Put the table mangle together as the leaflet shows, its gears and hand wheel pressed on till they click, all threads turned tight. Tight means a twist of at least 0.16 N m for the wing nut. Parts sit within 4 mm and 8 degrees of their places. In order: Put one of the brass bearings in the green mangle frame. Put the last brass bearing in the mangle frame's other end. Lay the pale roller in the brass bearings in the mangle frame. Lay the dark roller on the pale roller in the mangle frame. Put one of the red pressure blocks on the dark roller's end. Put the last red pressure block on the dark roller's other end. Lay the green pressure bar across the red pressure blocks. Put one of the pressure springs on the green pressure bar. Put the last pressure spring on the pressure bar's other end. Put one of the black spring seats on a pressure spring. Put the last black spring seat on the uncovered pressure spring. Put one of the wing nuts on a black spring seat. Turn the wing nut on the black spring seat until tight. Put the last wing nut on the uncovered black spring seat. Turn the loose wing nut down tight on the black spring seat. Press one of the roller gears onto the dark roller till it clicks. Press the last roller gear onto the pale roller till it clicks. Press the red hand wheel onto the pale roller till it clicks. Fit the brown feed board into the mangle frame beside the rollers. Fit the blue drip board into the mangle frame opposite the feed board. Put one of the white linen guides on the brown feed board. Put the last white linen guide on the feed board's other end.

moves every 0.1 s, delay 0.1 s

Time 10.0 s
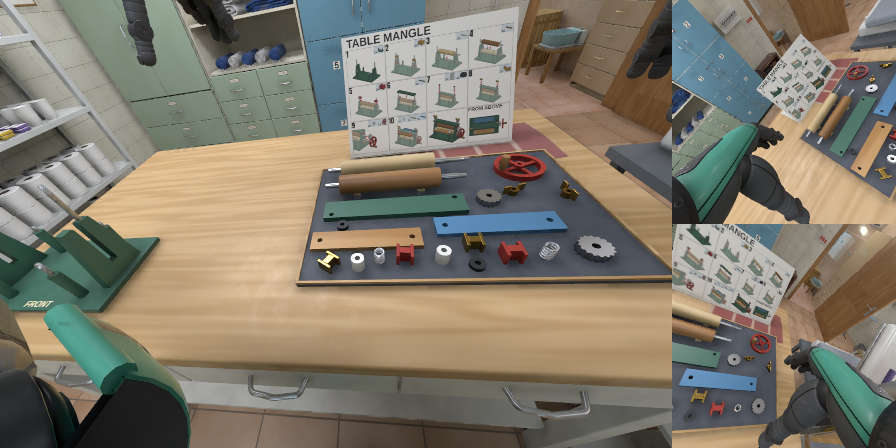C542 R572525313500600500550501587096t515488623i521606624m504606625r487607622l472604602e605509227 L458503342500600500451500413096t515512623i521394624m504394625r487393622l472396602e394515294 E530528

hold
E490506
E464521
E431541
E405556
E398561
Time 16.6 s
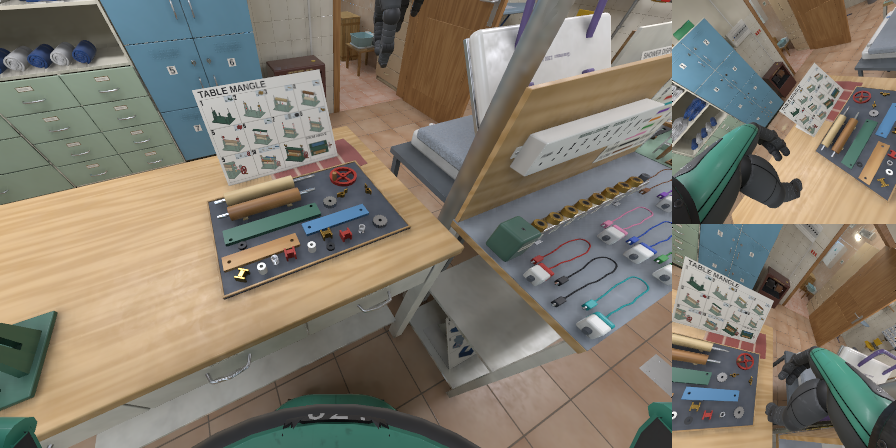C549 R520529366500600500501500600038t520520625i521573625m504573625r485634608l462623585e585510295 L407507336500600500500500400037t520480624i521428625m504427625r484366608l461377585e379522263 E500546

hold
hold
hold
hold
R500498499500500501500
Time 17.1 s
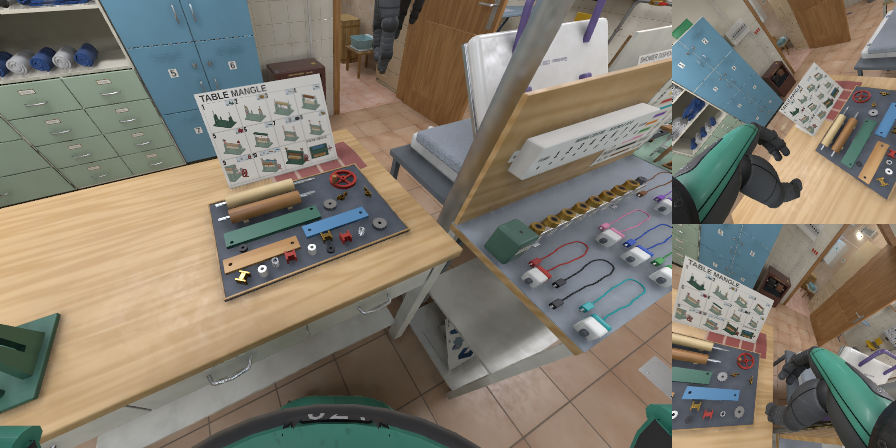C548 R521530367500600499501501600038t520520625i521573625m504573625r485634608l462624585e585511295 L407508336500600500500500400037t520480624i521428625m504427625r484366608l461377585e379523264 E500546

R497500499500500503500
R492503497499500507500
R485504495497500513500e505505499
R479504493495501519500e506503498
R474503490492501524500e508508498
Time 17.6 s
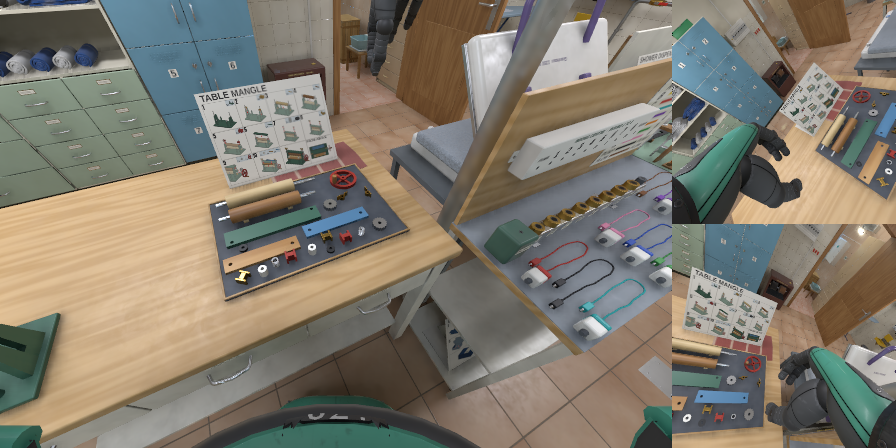C548 R517531365490599497501503600038t520520625i521573625m504573625r485634608l462624585e586512295 L407508336500600500500500400037t520480624i521428625m504427625r484366608l461377585e380523264 E500546

R469501486490502529500e510512498
R466496483487504534500e512513497
R464489480482506539500e513513495
R466480479477508544500e516515494
R470472479472509547500e517519493 L500500500
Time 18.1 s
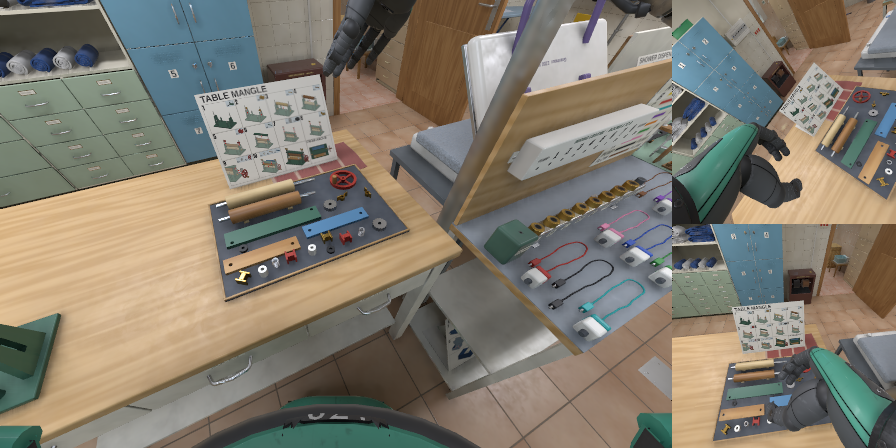C548 R498530358439577482500523597038t520520625i521573625m504573625r485634608l461624585e591517293 L407508336500600500500500400037t520480624i521428625m504427625r484366608l461377585e379523264 E500546

R478461482467511550500e516519493
R488454487461512552500e517519491
R501448494455513554500e518519489
R516449503450513554500e519520487
R530454514446512555500l500501499e518520486
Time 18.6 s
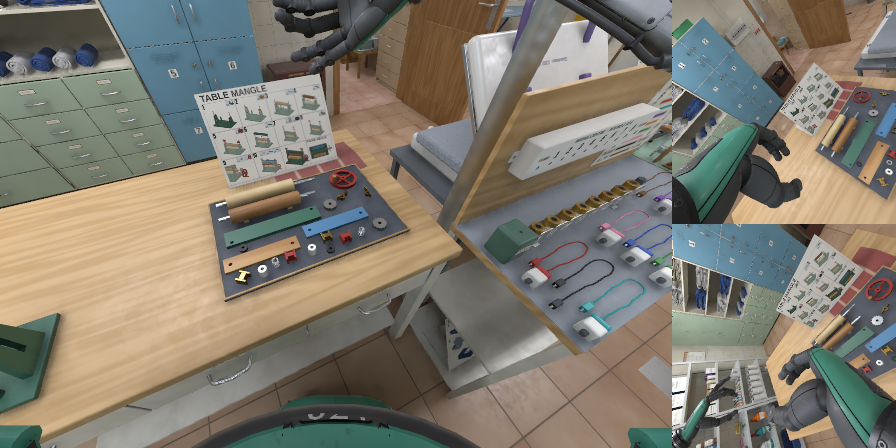C548 R487506350403484481475569569038t520520625i521573625m504573625r485634608l461624584e600526289 L407508336500600500500500400037t520480624i521428625m504427625r484366608l461377585e380523264 E500546

R543464525442511555500e517519485
R554478533439510555500e518518483
R561497537438510555500
R564516538439510555500l500499500
R563534534440511555500
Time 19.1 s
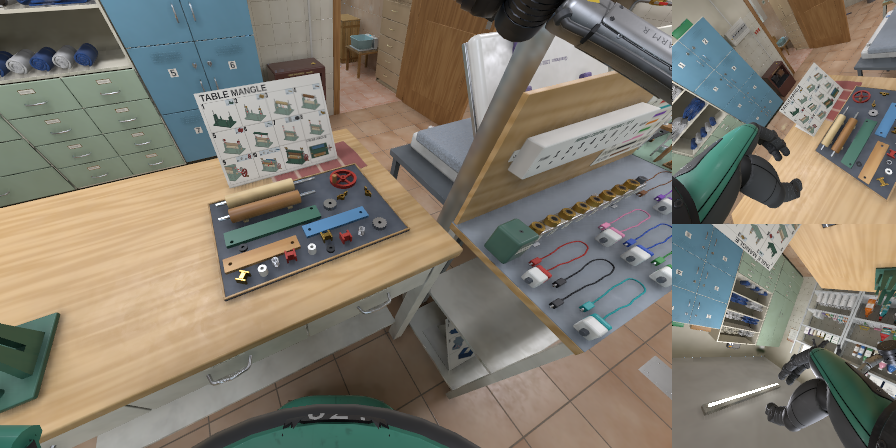C548 R512488366462427557414551508038t520520625i521573625m504573625r485634608l461625583e609534281 L407508336500600500500500400037t520480624i521428625m504427625r484366608l461377585e380523265 E500546

R559552526441512553500l500499501
R554564515443513551500
R547572503446515548500
R540576491448518545500
R533574480451520541500e511501481
